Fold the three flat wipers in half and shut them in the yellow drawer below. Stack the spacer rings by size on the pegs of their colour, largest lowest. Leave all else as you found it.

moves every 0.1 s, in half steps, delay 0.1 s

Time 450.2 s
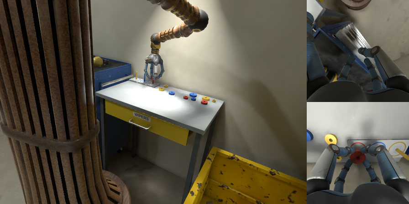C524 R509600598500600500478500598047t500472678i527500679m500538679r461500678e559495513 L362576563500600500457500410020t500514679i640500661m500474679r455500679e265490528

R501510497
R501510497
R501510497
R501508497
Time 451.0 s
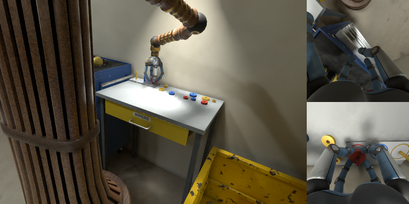C524 R509605598500600500478500598047t500472678i527500679m500538679r461500678e558498513 L362576563500600500457500410020t500514679i640500661m500474679r455500679e265490528

R501510497
R501510497
R501508497e494502506
R501508497e494502506
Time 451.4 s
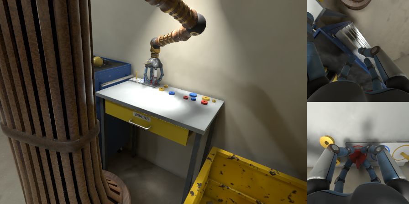C524 R509608598500600500478500598047t500472678i527500679m500538679r461500678e557500513 L362576563500600500457500410020t500514679i640500661m500474679r455500679e265490528

R502508499e493506504
R501508497e493508504
R501504497e495504503
hold
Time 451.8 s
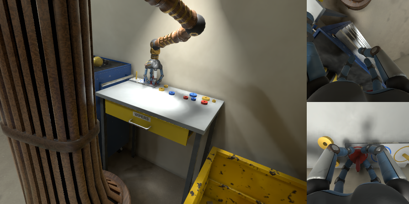C524 R509610598500600500478500598047t500472678i527500679m500538679r461500678e556500513 L362576563500600500457500410020t500514679i640500661m500474679r455500679e265490528

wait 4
R503498496
hold
hold
Rt500504498i491502496m499490496r510501496
R503500498t500501500i498500500m500498500r502500500
Rt500499500i501500500m500501500r499500500
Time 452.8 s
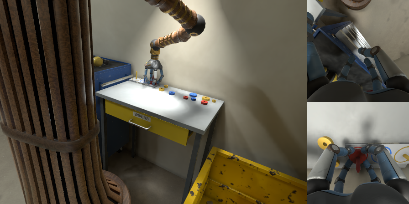C524 R509610598500600500478500598047t500472678i527500679m500539679r461500678e556500513 L362576563500600500457500410020t500514679i640500661m500474679r455500679e265490528

Rt500498500i502500500m500501500r499500500
Rt500498500i502500500m500502500r498500500
R501500497t500497500i503500500m500502500r498500500
Rt500490500i511500500m500507500r493500500
Rt500486500i521500499m500512499r489500500
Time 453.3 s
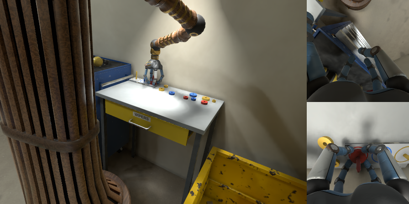C524 R509610598500600500478500598053t500469678i529500679m500542679r458500679e556501513 L362576563500600500457500410020t500514679i640500661m500474679r455500679e265490528

Ri522501499m500512500r492500500
Rt500494500r497500500
Ri502500500m500501500
Ri496500500
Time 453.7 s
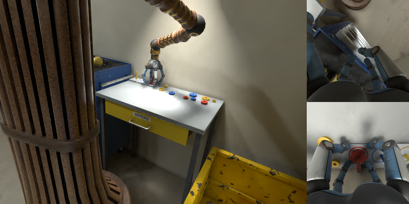C524 R509610598500600500478500598078t500455678i551500678m500553679r450500679e556501513 L362576563500600500457500410020t500514679i640500661m500474679r455500679e265490528

Rm500497500
Ri497500500m500498500
Rm500498500
Rr501500500
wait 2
R501492497i498500500m500496500r504500500
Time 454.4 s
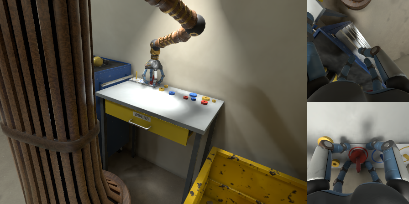C524 R509610598500600500478500598077t500455678i546500678m500551679r450500679e556501513 L362576563500600500457500410020t500514679i640500661m500474679r455500679e265490528

R501484497r505500500
R501474497m500495500
R501468497t500501500i499500500m500498500
R503464496t500505499i494500498m500494498r506500498
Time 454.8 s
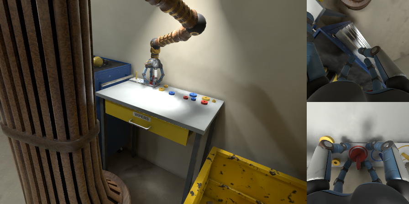C524 R509607598500600500478500598073t500455678i545500678m500547679r455500679e557499513 L362576563500600500457500410020t500514679i640500661m500474679r455500679e265490528

R508462493t500500501i500500501m500499500r501500500e511478499
R519460485501502502500t500499501r499500501e521474488
R532462471r497500501
R548472459t500499500
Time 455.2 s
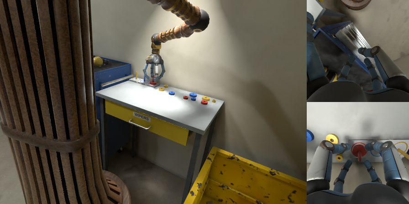C524 R511599596500600500478500598069t500456679i543500679m500544678r457500679e561494511 L362576563500600500457500410020t500514679i640500661m500474679r455500679e265490528

R558486452i501500500
R562492447e539486446
R564492446
R562490447
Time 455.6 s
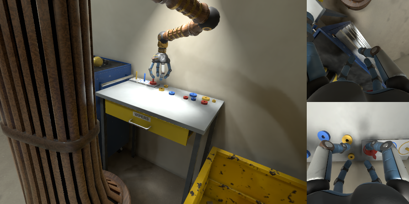C524 R522595587500600501479499598070t500455679i545500679m500545679r455500679e570491499 L362576563500600500457500410020t500514679i640500661m500474679r455500679e265490528

R562490447
R562490447e529486445
R562492447e525486447
R562498447e523488446
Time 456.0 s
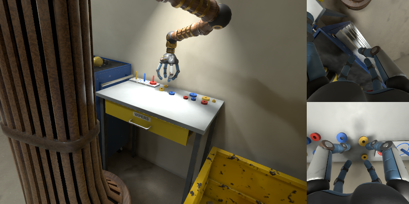C524 R536593575499600501479499598070t500455679i545500679m500545679r455500679e578488485 L362576563500600500457500410020t500514679i640500661m500474679r455500679e265490528

R563502449e519492448
R562506451e517492449
R562508451
R563508449
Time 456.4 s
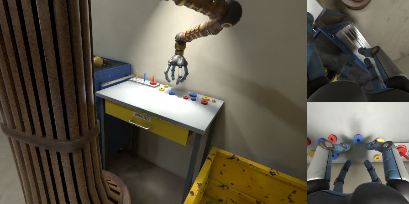C524 R550594564499600501479499598070t500455679i545500679m500545679r455500679e583486472 L362576563500600500457500410020t500514679i640500661m500474679r455500679e265491528

R563508449
R564510451
R562510451e508492457
R562508451
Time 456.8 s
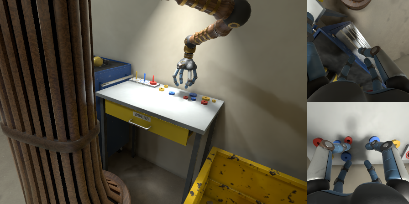C524 R564596554499600500479499598070t500455679i545500679m500545679r455500679e586486459 L362576563500600500457500410020t500514679i640500661m500474679r455500679e265490528

R562506451
R561508450
R561510450e503496460
R561510450e502494462
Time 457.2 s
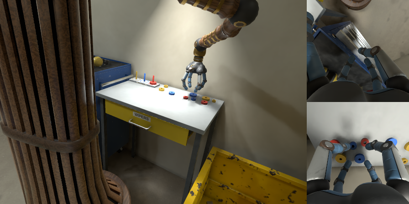C524 R578598543499600500479499598070t500455679i545500679m500545679r455500679e587484448 L362576563500600500457500410020t500514679i640500661m500474679r455500679e265491528

R562510451e500498468
R556520457
R547532465
R530536476
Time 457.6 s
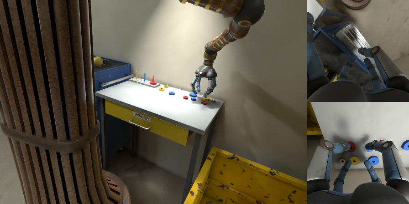C524 R592602533499600500479499598070t500455679i545500679m500545679r455500679e587484439 L362576563500600500457500410020t500514679i640500661m500474679r455500679e265490528

R519534485
R509530491
R500526496
R497520499
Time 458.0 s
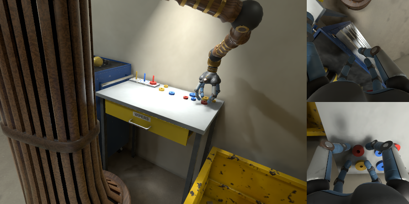C524 R597610529499600500479500598070t500455679i545500679m500545679r455500679e586489438 L363576563500600500457500410020t500514679i640500661m500474679r455500679e265490529

R497516499
R497512499e500504512
R499508498
hold
